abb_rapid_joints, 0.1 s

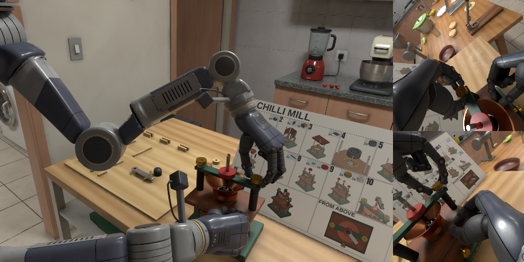R joints 66 -19 -62 99 37 -32 16, 512 -36 987, 44 80 -41, 88 -48 1, 0, tips 19 34 124, 17 55 124, 6 44 73, -10 40 64, -21 40 58. L joints -28 50 20 70 11 -92 -44, 572 -30 1064, 0 -1 -100, -52 85 0, 22, tips 11 -28 124, 24 -66 125, 6 -65 125, -10 -43 56, -22 -41 51. Torso joints 702. Base. Camera 270 -473 1392, 31 86 -40, 94 -33 3
T_ROB_R: MoveAbsJ [65.6,-19.1,-61.6,98.7,37.3,-32.2,15.7], vmax, fine, tool0;
T_ROB_R: g_MoveTo 0.0;
T_ROB_R: Set_thumb [18.6,34.4,123.8];
T_ROB_R: Set_index [17.3,54.9,123.7];
T_ROB_R: Set_middle [6.3,43.8,72.8];
T_ROB_R: Set_ring [-9.7,40.1,64.4];
T_ROB_R: Set_little [-21.5,39.5,58.4];
T_ROB_L: MoveAbsJ [-28.2,50.0,20.1,70.4,11.2,-92.1,-43.9], vmax, fine, tool0;
T_ROB_L: g_MoveTo 22.3;
T_ROB_L: Set_thumb [11.0,-28.4,123.5];
T_ROB_L: Set_index [23.6,-66.3,124.9];
T_ROB_L: Set_middle [5.8,-65.2,124.8];
T_ROB_L: Set_ring [-10.4,-43.2,55.7];
T_ROB_L: Set_little [-21.9,-41.4,50.8];
Set_torso [701.5];
Set_base [0.0,0.0,0.0];

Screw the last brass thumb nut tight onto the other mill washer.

T_ROB_R: MoveAbsJ [66.2,-18.8,-62.3,97.6,36.6,-32.2,16.0], vmax, fine, tool0;
T_ROB_R: g_MoveTo 3.2;
T_ROB_R: Set_thumb [15.5,33.3,124.0];
T_ROB_R: Set_index [15.4,60.0,125.3];
T_ROB_R: Set_middle [6.3,43.8,72.9];
T_ROB_R: Set_ring [-9.8,40.5,64.0];
T_ROB_R: Set_little [-21.3,39.5,58.5];
T_ROB_L: MoveAbsJ [-34.3,45.9,19.5,78.0,-3.6,-86.2,-17.7], vmax, fine, tool0;
T_ROB_L: g_MoveTo 23.3;
T_ROB_L: Set_thumb [13.4,-27.4,123.5];
T_ROB_L: Set_index [23.6,-66.3,125.9];
T_ROB_L: Set_middle [5.8,-66.2,124.8];
T_ROB_L: Set_ring [-10.4,-41.1,60.9];
T_ROB_L: Set_little [-21.3,-39.7,55.4];
